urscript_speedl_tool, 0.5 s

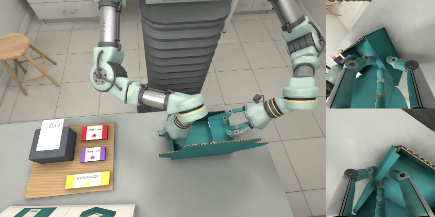R 40 672 225, -17 98 -3, 98 17 10, 3, tips 0 -17 144, 3 3 142, -6 4 140. L 252 623 247, -58 81 -6, 81 59 8, 28, tips 0 24 148, 18 -10 146, -18 -10 146. Base. Camera 697, 1 89 46, 100 -1 0

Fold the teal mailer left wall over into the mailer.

speedl(in_tool([0.000, -0.001, 0.000, 0.00, 0.00, 0.00]), a=5) # right
rq_move(209) # right
set_thumb([0.000, 0.000, 0.000]) # right
set_index([0.000, 0.000, 0.000]) # right
set_middle([0.000, 0.000, 0.000]) # right
speedl(in_tool([-0.001, 0.009, 0.035, -0.69, -0.01, 0.00]), a=5) # left
rq_move(212) # left
set_thumb([0.000, -0.004, -0.001]) # left
set_index([0.000, 0.000, 0.000]) # left
set_middle([-0.001, 0.002, 0.001]) # left
set_base([0.000, 0.000, 0.000])
